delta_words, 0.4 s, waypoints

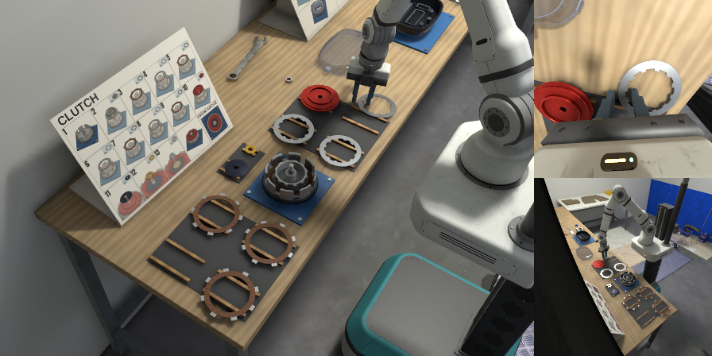R 292 1102 1198, -6 99 -9, 97 4 -23, 30. Base. Camera 1118, 1 77 63, 100 -2 0

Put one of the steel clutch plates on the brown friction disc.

R right 0 tipaway 0 close 30 B501500500
